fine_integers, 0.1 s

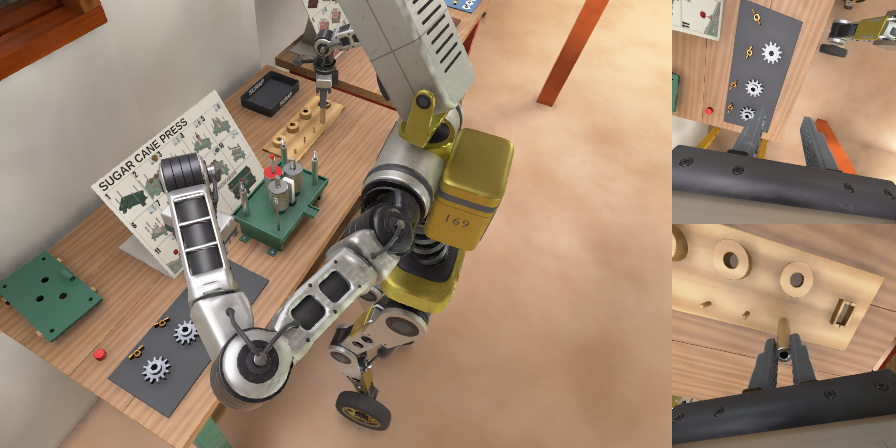R 439 -456 97, 0 0 -100, 39 -92 1, 16. L 330 319 307, 0 0 -100, -100 1 0, 42. Base. Camera -20 646 975, 20 -58 -79, -92 -38 5
43868,-45551,9685,30755,6178,53,1593,33026,31933,30715,-22077,22311,-47,4168,0,0,0

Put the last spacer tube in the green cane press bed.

43870,-45552,11464,30753,6179,80,0,33043,31946,30717,-22077,22311,-47,4168,0,-3,-2
